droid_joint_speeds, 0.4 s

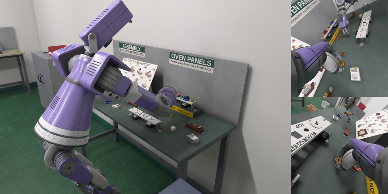R joints 74 14 -54 64 77 -70 -59, 535 15 815, 0 0 -100, -1 100 0, 16, tips 15 32 124, 24 64 125, 6 62 125, -10 41 60. L joints 39 84 -28 115 92 -45 -23, 421 307 922, 0 0 -100, -71 71 0, 17, tips 15 -31 124, 23 -64 125, 7 -62 125, -10 -43 56. Torso joints 446. Base. Camera -408 -996 1493, 60 71 -37, 77 -64 0

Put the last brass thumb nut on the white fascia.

[0.08, 0.13, 0.05, 0.32, 0.05, -0.21, 0.20, 0.98, 0.002, -0.012, 0.005, 0.001, 0.003, 0.000, 0.000, 0.003, 0.001, 0.000, 0.004, -0.006, 0.15, -0.41, -0.11, 0.33, -0.75, -0.28, 0.71, 0.98, 0.000, 0.000, 0.000, 0.000, 0.000, 0.000, 0.000, 0.000, 0.000, 0.000, 0.000, 0.000, 0.000, 0.000, 0.000, 0.000]
